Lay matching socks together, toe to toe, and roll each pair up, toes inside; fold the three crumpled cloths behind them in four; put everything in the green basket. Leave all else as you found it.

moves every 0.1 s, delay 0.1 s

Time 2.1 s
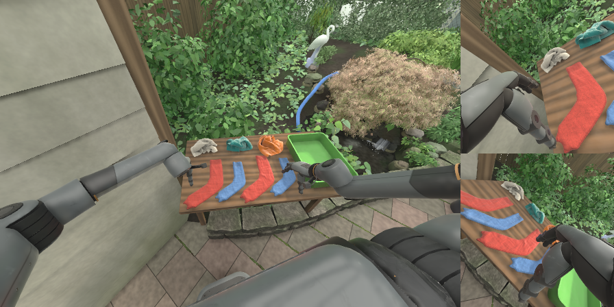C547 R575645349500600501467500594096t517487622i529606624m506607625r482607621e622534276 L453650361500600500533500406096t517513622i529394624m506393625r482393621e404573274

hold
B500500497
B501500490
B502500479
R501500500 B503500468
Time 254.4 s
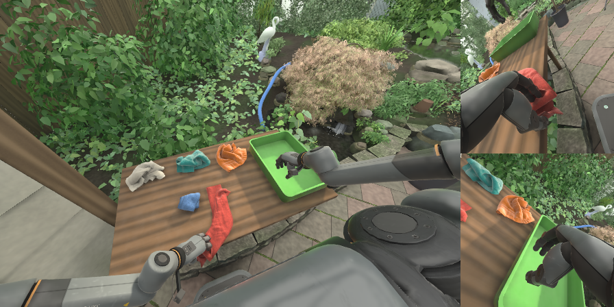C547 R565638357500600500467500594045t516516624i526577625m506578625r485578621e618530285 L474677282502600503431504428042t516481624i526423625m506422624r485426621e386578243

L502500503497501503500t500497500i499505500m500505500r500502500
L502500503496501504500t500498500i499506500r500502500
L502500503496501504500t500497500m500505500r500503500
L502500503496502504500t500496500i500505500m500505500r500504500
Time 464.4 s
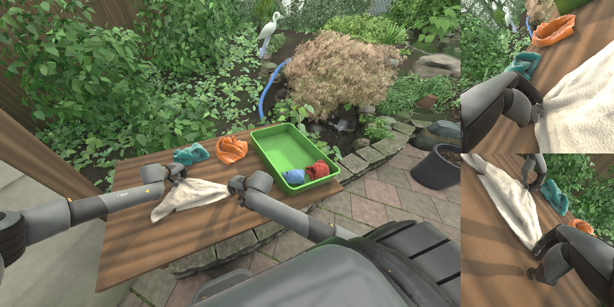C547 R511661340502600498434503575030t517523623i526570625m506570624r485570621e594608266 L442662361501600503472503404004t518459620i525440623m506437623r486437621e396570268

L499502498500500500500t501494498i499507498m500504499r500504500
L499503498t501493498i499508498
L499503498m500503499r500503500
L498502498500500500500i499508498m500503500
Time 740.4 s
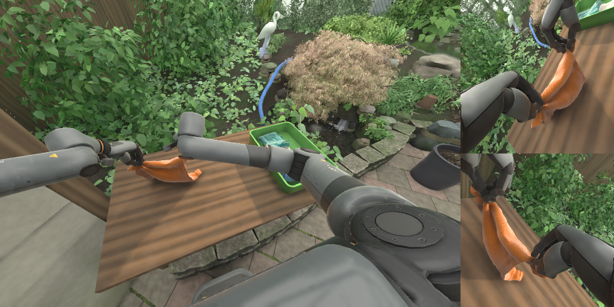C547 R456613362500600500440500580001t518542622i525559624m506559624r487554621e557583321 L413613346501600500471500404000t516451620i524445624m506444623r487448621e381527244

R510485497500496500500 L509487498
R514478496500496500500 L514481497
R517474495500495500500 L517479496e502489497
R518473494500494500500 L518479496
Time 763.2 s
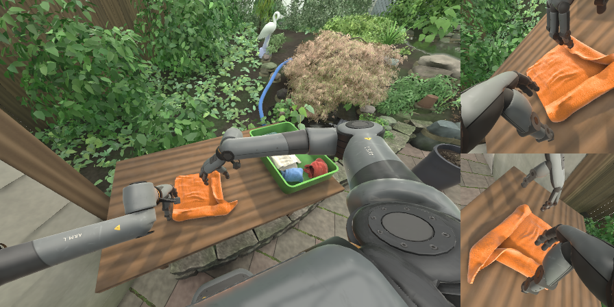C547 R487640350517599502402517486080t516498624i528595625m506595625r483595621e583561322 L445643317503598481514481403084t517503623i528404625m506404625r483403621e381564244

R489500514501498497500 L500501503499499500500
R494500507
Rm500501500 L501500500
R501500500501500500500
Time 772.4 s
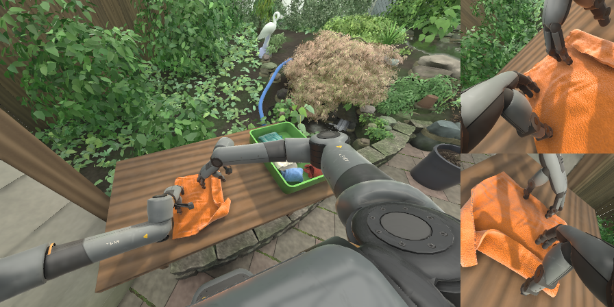C547 R483657355520598503403521484086t516496624i528598625m506599624r483597621e570571324 L447661330500600501521501402075t517499623i528408624m506408625r483407621e389579249

R508500505i500499500
R510500506
R510501505e505495500 Lt500498500
R510501505
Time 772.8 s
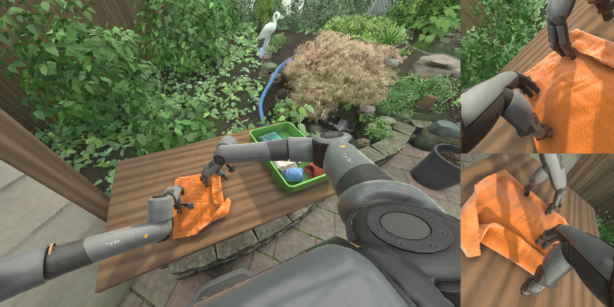C547 R486657357520598503403521485085t516496624i528597625m506598625r483597621e572570324 L447661330500600501521501402075t517499623i528408624m506408625r483407621e389579249

R511500505
R512500505
R512500504 Lt500499501
R512500505
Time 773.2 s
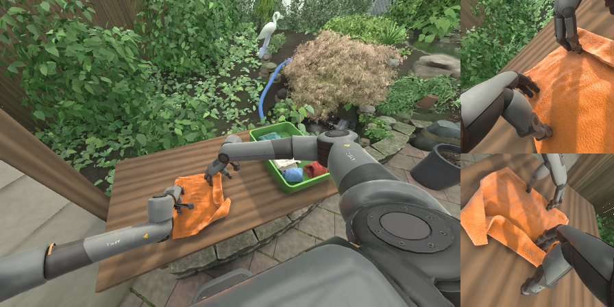C547 R491657359520598503403521484085t516496624i528597625m506598625r483597621e574569324 L447661330500600501521501402074t517499623i528408624m506408625r483407621e389579249

R513500505
R514500505
R514499505
R514499505 Lt500499500
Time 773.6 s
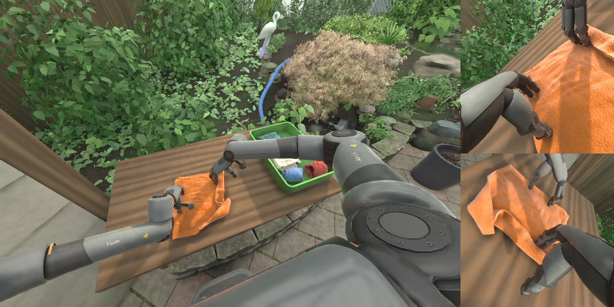C547 R497657361521598503403521485085t516496624i528597625m506598625r483597621e578568323 L447661330500600501521501402074t517498624i528408624m506408625r483407621e389579249

R514500505
R514500505
R513500504 Lm500501499
R514500504 Lt500499499
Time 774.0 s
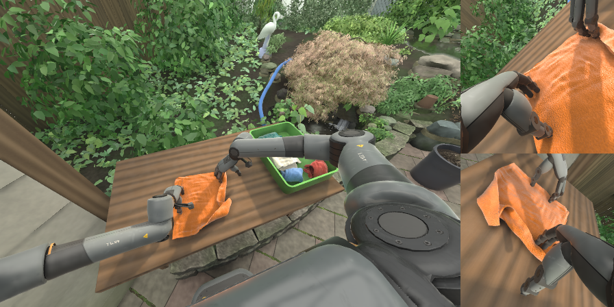C547 R503657363520598504403521484085t516496624i528597625m506598625r483597621e581567321 L447661330500600501521501402074t517498624i528408624m506408625r483407621e389579249

R515501503
R514501503
R513500503 Lm500500501
R511500502
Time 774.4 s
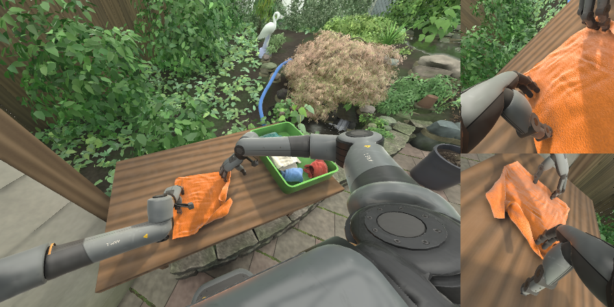C547 R509657364521598504403521484085t516496624i528597625m506598625r483597621e585566320 L447661330500600501521501402074t517499623i528408624m506408624r483407621e389579249

R508500502 Li500500501m500500501
R505500502
Lt500499501
Lm500499500
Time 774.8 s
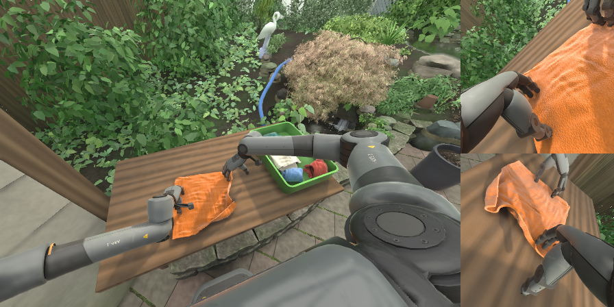C547 R513657365521598503403521485085t516496624i528597625m506598625r483597621e587566319 L447661330500600501521501402074t517499623i528409625m506408625r483407621e389579249

Li500499500
hold
Lt501499500
Li500499499
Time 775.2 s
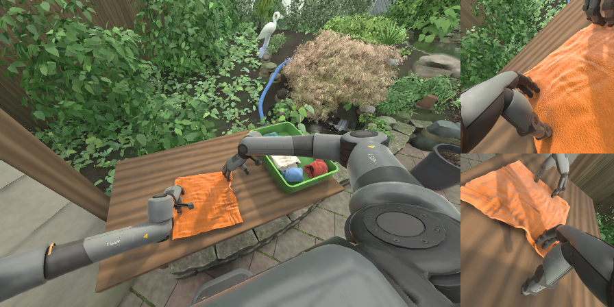C547 R513657365521598503403521484085t516496624i528597625m506598625r483597621e587566319 L447661330500600501521501402074t517498624i528408625m506408625r483407621e389579249

Lt500497500i500499500m500501500r500505500
Lt500492501i500502500m500503500r501506500
Lt500490501i500504501m500504500
Lt500493500i500503500m500503500
Lt501498500i500501500r500501500
Lr500502500
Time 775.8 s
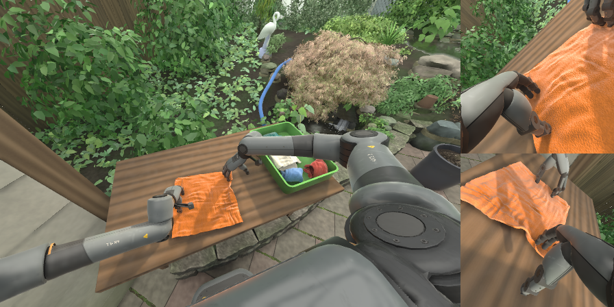C547 R512657365521598503403521484085t516496624i528597625m506598625r483597621e587566319 L447661330500600501521501402066t516493624i527410625m506411624r484414621e389579249

Lm500502500r500503500
R502500500 Lt500501500m500501500
R506501501
R509501502e503496500
R510501502
R509498501
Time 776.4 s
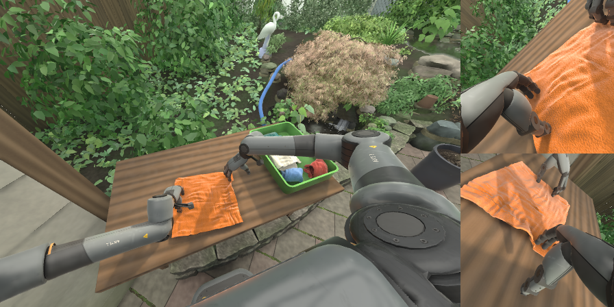C547 R515657365521598504403521484085t516496624i528597625m506598625r483597621e588565319 L447661330500600501521501402066t516493624i527411625m506411625r484416621e389579249

R507495500 Lt501501500
R504490500
R503485500
R503483500
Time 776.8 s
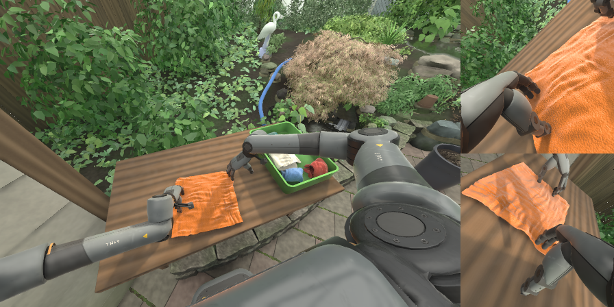C547 R518655365521598504403521484085t516496624i528597625m506598625r483597621e590563318 L447661330500600501521501402066t516493624i527411625m506412624r484416621e388579249

R503486499
R501489498m500499500
R500493497500502501500
R498496496500505501500t500501500i500498500r500499500
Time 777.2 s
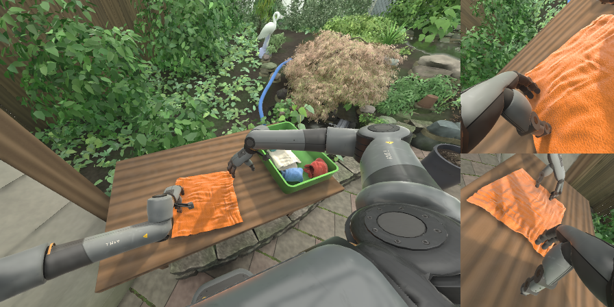C547 R519649365521598504403521484085t516496624i528597625m506598625r483597621e593559317 L447661330500600501521501402066t517493624i527410625m506412624r484416621e388579249

R496498494499508501500t501506501i500496501m500499500 Lt500501500
R494499493499511502500t500501500i500499500
R493499492500513502500t500507501i500496501m500497500
R492499491500515503500t500499500i500501500m500499500r500499500
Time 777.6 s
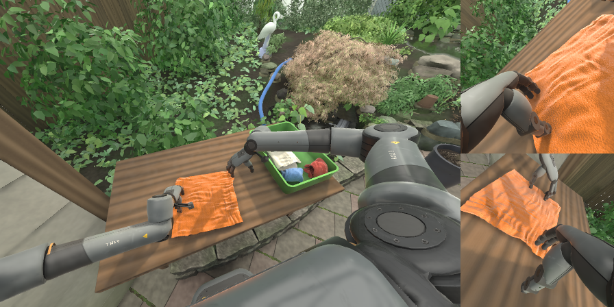C547 R517648362519598501402519496080t517499624i528594625m506597625r483596621e595558316 L447661330500600501521501402066t517494624i527410625m506412624r484416621e388579249

R491499490500517503500t500505500i500497500m500498500
R491500490501518503500t500497500i500502500m500499500r500499500
R490499490501517503500t500504500i500498500m500498500
R491499490501517503500t500497500i500501500m500499500r500499500
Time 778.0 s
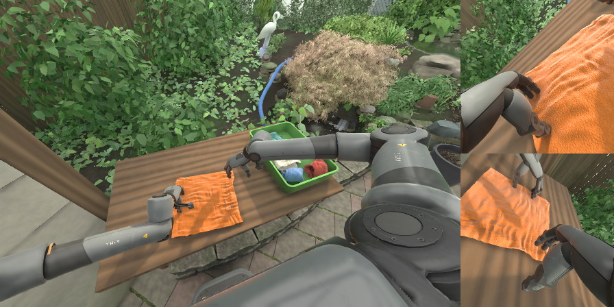C547 R513647358514599497403514520075t517502624i528593625m506595625r483596621e598558313 L447661330500600501521501402066t516494624i527410625m506412624r484416621e388579249

R491499490501518503500t500505500i500497500m500498500
R491501490501518503500t500496499i500502499m500500499r500499500e506509492
R491501490501518503500t500504500i500498500m500498500r500499500
R491501491501518502500t500497499i500501500m500501500r500499500
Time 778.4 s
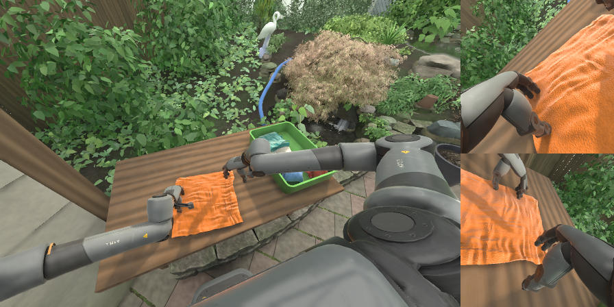C547 R509647354509600496411510545073t517503624i528592625m506593625r483595621e601562310 L447661330500600501521501402066t516494624i527410625m506412624r484416621e388579249

R492502491501518502500
R493503491502518502500t500498499m500501500r500499500
R493505491502518501500
R493505491502518501500
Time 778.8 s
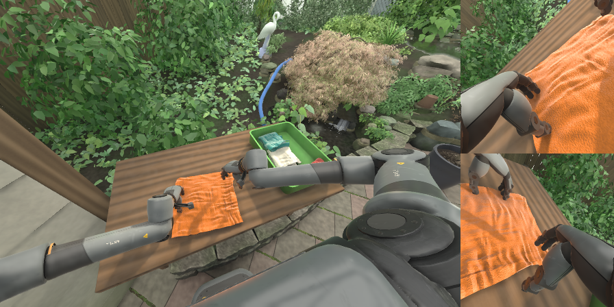C547 R506648350505600496426506567076t517500624i528593625m506594624r483594621e602570305 L447661330500600501521501402066t516494624i527411625m506412624r484416621e389579249

R493505491502518502500
R493506491502518502500i500499499m500499500r500499500
R493507491502518501500
R494506492502517500500t500501500i500499500
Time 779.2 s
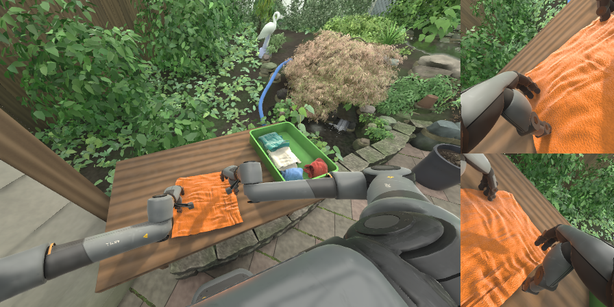C547 R503650346501600498447502585076t517501623i528593625m506593624r483593621e600581301 L447661330500600501521501402066t516494624i527410625m506412624r484416621e389579249

R494506492502516500500
R494506493502514501500
R495505494501512500500e490513497
R497503496501508500500
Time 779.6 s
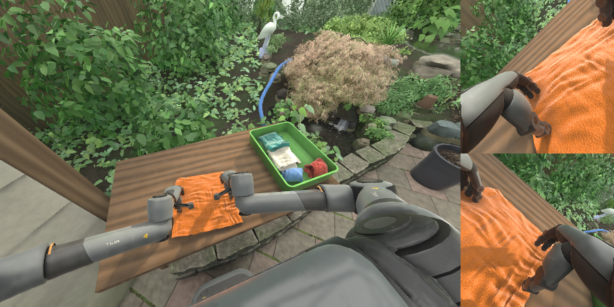C547 R500653343500600501470499595074t517501623i528592625m506593624r483593621e595590298 L447661330500600501521501402066t516494624i527410625m506412624r484416621e389579249

R498501498501504500500
hold
hold
hold
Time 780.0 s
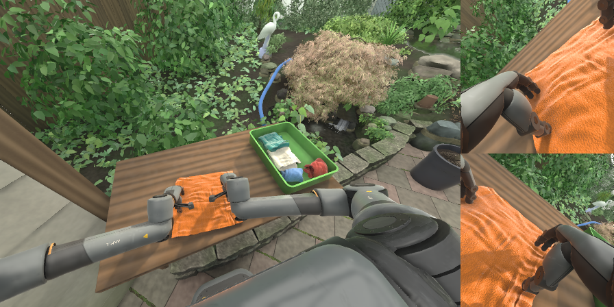C547 R499654341500600502477498597074t517501623i528592625m506593624r483593621e593593297 L447661330500600501521501402066t516494624i527410625m506412624r484416621e389579249

R500502501
R500505500
R501507499
R501508499
R501509499500501500500
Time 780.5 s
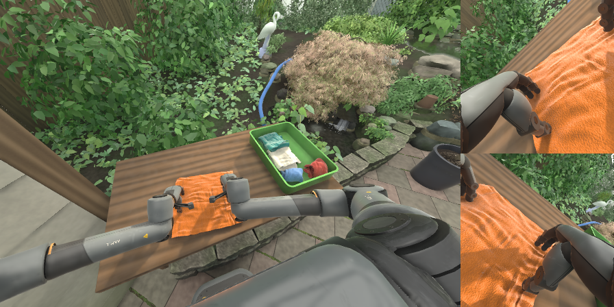C547 R499655341500600502477498597074t517501623i528592625m506593624r483593621e593593297 L447661330500600501521501402066t516494624i527410625m506412624r484416621e389579249

R501510500
R501509500
R501508499
R501506499500501500500
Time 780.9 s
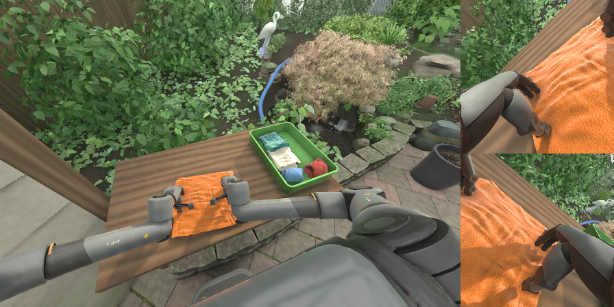C547 R500659341500600502478498598074t517501623i528592625m506593624r483593621e593594296 L447661330500600501521501402066t516494624i527410625m506412624r484416621e389579249

R500504500
Rm500499500
hold
Rt501502500i500498499m500497500r500497500
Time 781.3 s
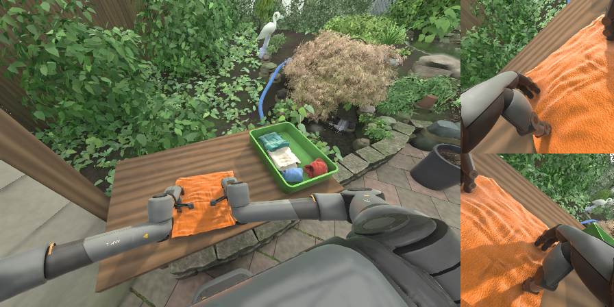C547 R500661341500600502479498598074t516501623i528592625m506592624r483593621e592595295 L447661330500600501521501402066t516494624i527410625m506412624r484416621e389579249

Rt501507501i500498500m500498500r501494500 Lt500502500r500499500
Rt501515500i500494500m500496500 Lm500499500r500496500
Rt501522500i499490501m500494500r500495500 Lr499494500
Rt501520499i499490500m500494500 Lt500500499m500501500r500497500
Rt501515499i499491500m500492500r500494500 Lt501497500r500503500
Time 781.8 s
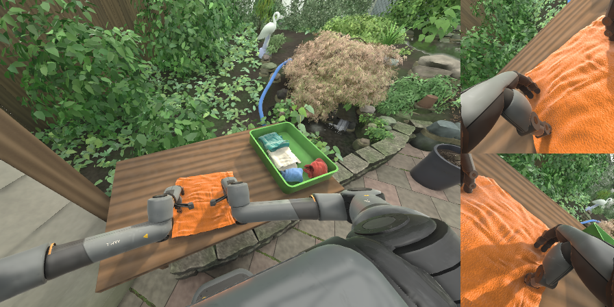C547 R500661341500600502479498598054t517515624i527585625m506588624r484586621e592595295 L447661330500600501521501402067t516494624i527410625m506411624r484412621e389579250

Rt500507499i500494500m500494500r501494500 Lt501487500i500506500m500505500
Rt500499500i500498500m500497500r500496500 Lt502476498i499513499m500508499r500505500
Rt499492501m500498500 Lt502473497i499515499m500509499
Rt499486501i500504500m500501500r500503500 L499502501t502477495i499514498m500511499r501506500
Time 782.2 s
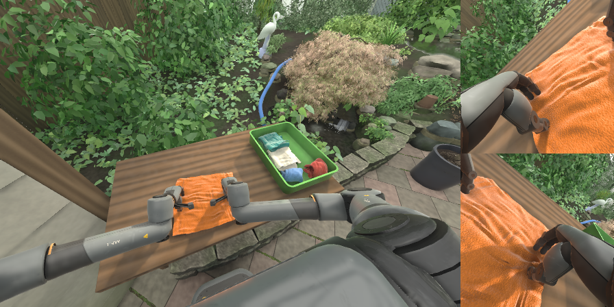C547 R500661341500600502479498598040t517524623i526579625m506582624r484581621e592595295 L447661330500600501521501402046t517480623i527418625m506417624r484416621e389579250

Rt499489501i500501500m500499501r500500499 L499502501501500500500t501487497i499510499m500509500r501508500
R501502500500500500500t500490500i500502500m500499500r500501500 L500501500t499500500i500504500m500505500r500505500
Rt500496500i500498500m500497500r500497500 Lt498512503i500498501m500500501
Rm500497500 Lt498521504i501493501m500495501r500498500
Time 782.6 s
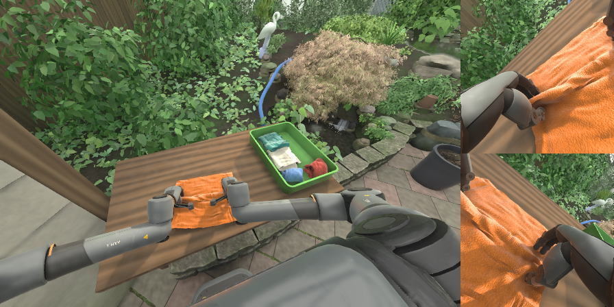C547 R500661341499600502479498598051t517513624i527581625m506581625r484582621e592595295 L447662330500600502521502402022t518465620i526428624m506426624r485423621e389579249

R501502499501500500500t500505500i500497500m500498500r500495500 Lt499516503i500496501m500499501r500501500
Rt501515498i499493499m500497499r500495500 Lt500514502i500496501m500498501r500501500
Rt502525496i499488498m500495499 L499502500501500500500t500508500i500501500m500501500r500503500
Rt502528494i499486497m500492498r500496500 Lt500506500i500501500m500501500
